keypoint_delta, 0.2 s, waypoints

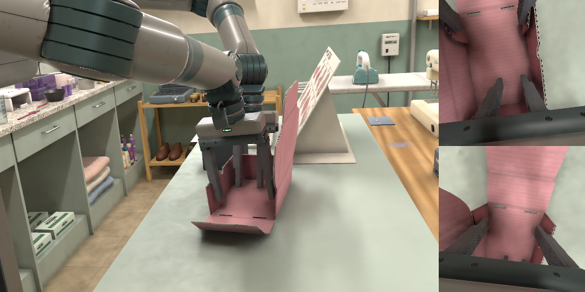R 27 364 861, 14 99 9, -95 10 30, 101. L 43 389 984, -6 98 -18, -95 0 30, 39. Base. Camera 406, -2 29 96, 100 7 0

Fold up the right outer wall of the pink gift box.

R500501500505500502497500505 L500513501494499500503500497 B500500500
